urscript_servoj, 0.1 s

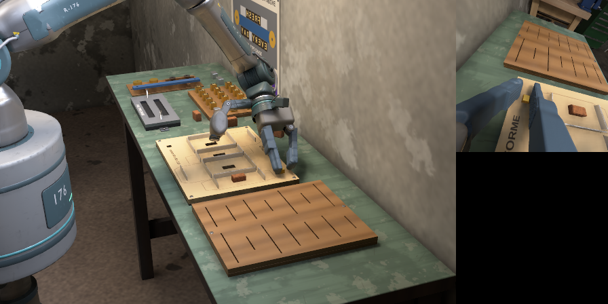R joints -33 65 81 -56 65 -41, 626 168 17, 27 -72 -64, -92 -38 4, 19. Torso joints 268. Base. Camera 681 -1115 651, -12 90 -42, 99 12 -3
servoj([-0.5807, 1.1281, 1.4106, -0.9847, 1.1267, -0.7070])
rq_move(202)
set_torso([0.268])
set_base([0.000, 0.000, 0.0000])

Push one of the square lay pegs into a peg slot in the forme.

servoj([-0.5802, 1.1179, 1.4177, -0.9824, 1.1287, -0.7110])
set_base([0.000, 0.000, -0.0002])
